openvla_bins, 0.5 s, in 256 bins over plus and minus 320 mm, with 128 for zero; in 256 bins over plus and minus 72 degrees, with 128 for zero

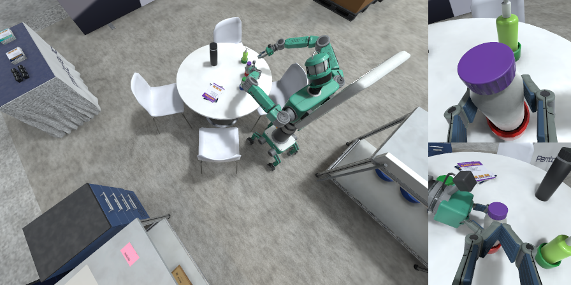R 443 -848 1603, -86 35 37, -22 -91 35, 0. L 362 -795 1701, -22 -66 72, 95 -32 0, 54. Base. Camera 2160, -3 -35 -94

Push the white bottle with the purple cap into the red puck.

128 128 128 128 128 128 0 128 128 129 125 129 127 97 128 128 128
